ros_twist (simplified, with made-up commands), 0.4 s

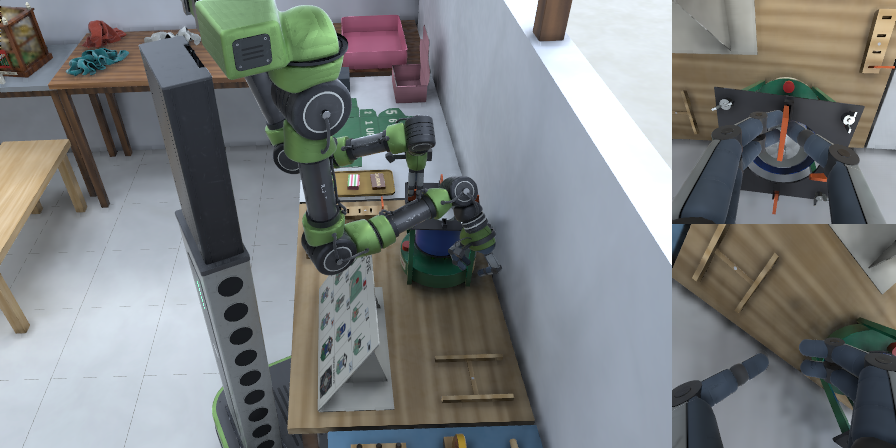R 470 -289 231, 0 0 -100, -37 93 0, 30, tips 0 -24 129, 12 23 131, -12 23 131. L 471 7 293, -3 -4 -100, 48 88 -5, 1, tips 0 9 145, 12 -8 147, -12 -9 147. Base. Camera -277 -1128 1327, 31 70 -65, 90 -43 -4

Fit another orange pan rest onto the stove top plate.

right_twist: {linear: {x: 0.000, y: 0.000, z: 0.000}, angular: {x: 0.00, y: 0.00, z: 0.00}}
right_gripper: {position: 0.030}
right_thumb: {thumb_x: 0.000, thumb_y: 0.000, thumb_z: 0.000}
right_index: {index_x: 0.000, index_y: 0.000, index_z: 0.000}
right_middle: {middle_x: 0.000, middle_y: 0.000, middle_z: 0.000}
left_twist: {linear: {x: 0.001, y: 0.002, z: -0.012}, angular: {x: 0.00, y: 0.00, z: 0.00}}
left_gripper: {position: 0.000}
left_thumb: {thumb_x: 0.000, thumb_y: 0.000, thumb_z: 0.000}
left_index: {index_x: 0.000, index_y: 0.000, index_z: 0.000}
left_middle: {middle_x: 0.000, middle_y: 0.000, middle_z: 0.000}
cmd_vel: {linear: {x: 0.000, y: 0.000}, angular: {z: 0.000}}
